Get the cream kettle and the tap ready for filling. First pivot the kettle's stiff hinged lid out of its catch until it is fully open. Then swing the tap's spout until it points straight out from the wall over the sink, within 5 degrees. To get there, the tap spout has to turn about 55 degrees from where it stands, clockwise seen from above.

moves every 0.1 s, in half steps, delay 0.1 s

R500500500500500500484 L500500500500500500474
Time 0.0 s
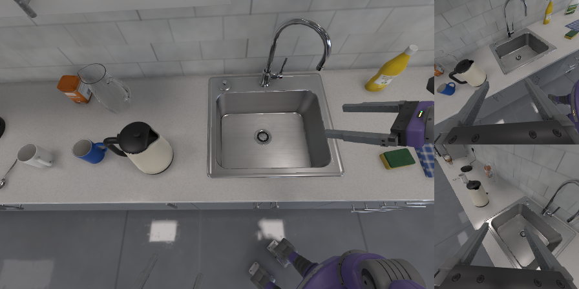C567 R560605307437565543564512576080e607599185 L474611234520563575592513464080e557594157

R499506513501502498500 L492502512500498500500
R499516531502504494500 L478508528500496497500
R504526554502504491500 L464514548501494496500
R509532569502504491500 L453518563501492496500
R520536578 L446522575501490496500
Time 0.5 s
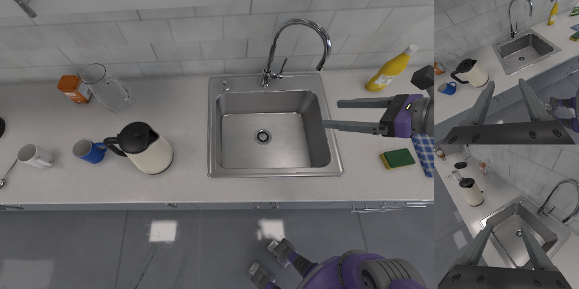C567 R560609315441567546566508574064e608598188 L469613242519563576594512467054e552594157

R531538583503502497500 L440524581501488496500
R541538584 L439526585501486496500
R545538582503502500500 L439526585502486494500
R548538582506502500500 L441528586502486494500
R549534580506502500500 L442530585502486494500
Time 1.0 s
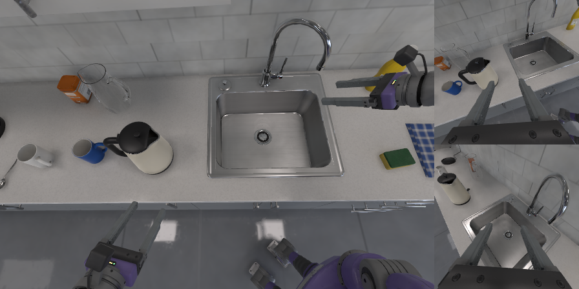C567 R570620337443566548568505573064e604595203 L453620264513561578597507478054e536595165

R552532580506504500500 L442530585504486495500
R552532580506504500500 L444530586503484497500
R552530580504502498500 L444532586503484497500
R554528581503502500500 L444534586504484495500
R551524576503502500500 L449534580504486495500
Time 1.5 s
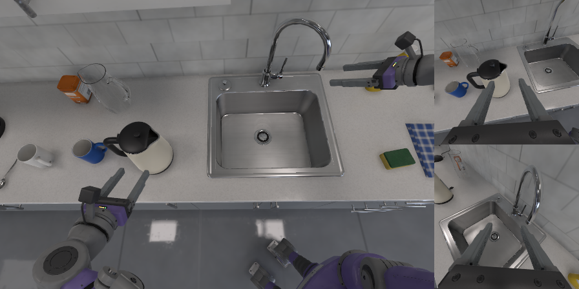C567 R584628359444564552569502572064e604594221 L437629288505559581600503491054e519603177

R549520566 L457530571505486497500
R540514551501500498500 L464524556504488498500
R530510539 L473518543503490500500
R517504526 L483510525503494500500
L492504509
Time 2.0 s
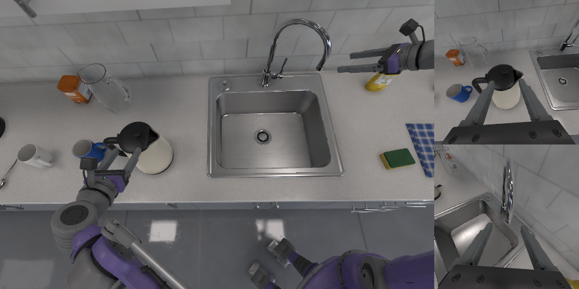C567 R595633374444564553569501572064e608597238 L427635304498556583600500502054e509612187

R502500501
hold
R500500500
L500512518
L496530544
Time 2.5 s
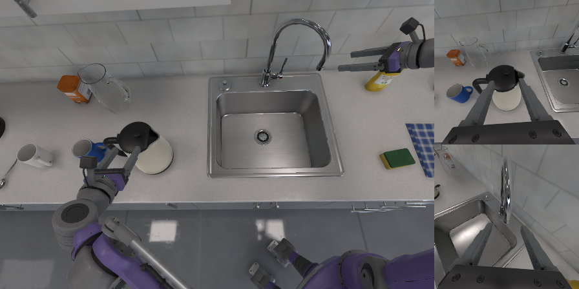C567 R595633375444564553569500572064e608597240 L427636305498556583600500502054e508613188

L496544563
L498548570
L499542562
L499532547
L499520528
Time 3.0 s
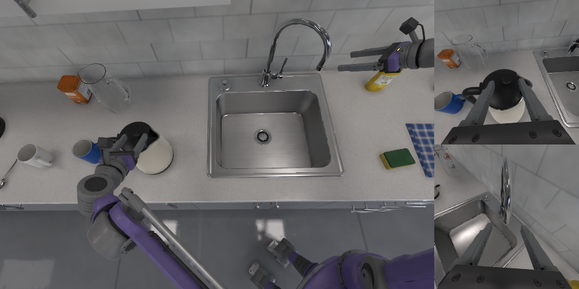C567 R595633375444564553569500572064e608597240 L426647321498556583600500502054e502623198

hold
hold
hold
L500500500
L500500500500500500460
L500500500500500500460
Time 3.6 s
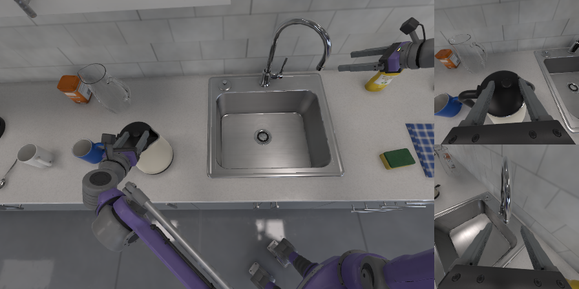C567 R595633375444564553569500572064e608597240 L426649323498556583600500502054e501627200

L500500500500500500460
L500500500500500500460
L500500500500500500467
hold
L500500500501500498500
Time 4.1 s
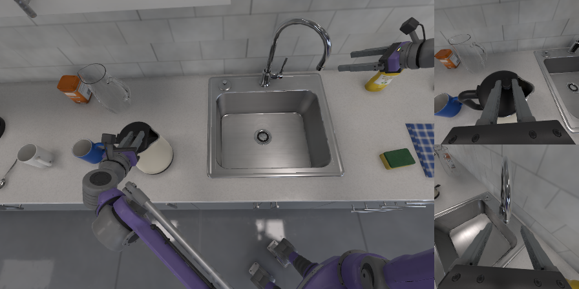C567 R595633375444564553569500572064e608597240 L426649323498556583600500502023e501627200

L499496502505500494500
L497492500511500488500
L496486502516498482500
L493484502518498479500
L493482502522496474500
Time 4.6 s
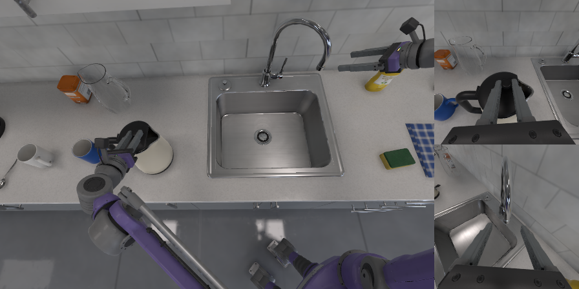C567 R595633375444564553569500572064e608597240 L426646323503548588599489502023e500627200

L492482501524494473500
L490480502524494473500
L489480501523492470500
L487482502523492470500
L486482501522490472500
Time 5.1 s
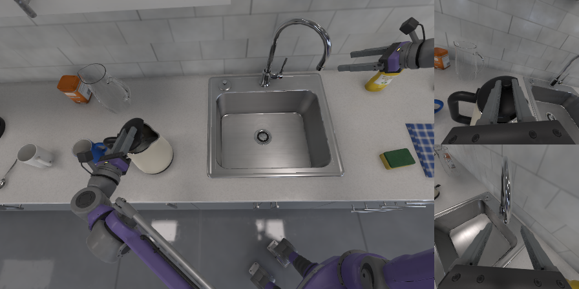C567 R595633375444564553569500572064e608597240 L423641323508526596593463502023e498627197

L486482501521490470500
L483484501519488469500
L483484501516488469500
L483486501515488468500
L480486501513488466500
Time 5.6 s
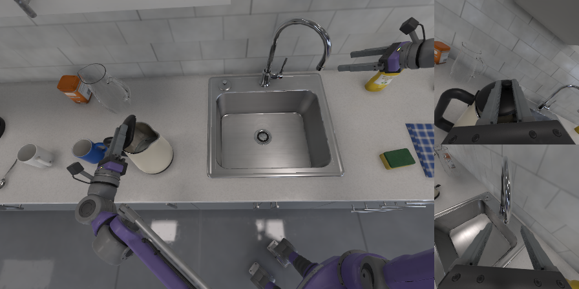C567 R595633375444564553569500572064e608597240 L418637323503508600578437502023e498626196

L480486501512488465500
L477488502510488464500
L477490502509490465500
L477492502506492466500
L475492502505494464500
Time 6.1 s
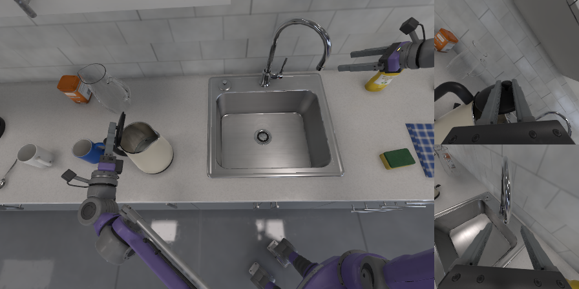C567 R595633374444564553569500572064e608597240 L412635323494499600553415503023e498627196

L475494502503496463500
L476496500502496464500
L477498499500498466500
L480498499501498469500
L484498500500498476500
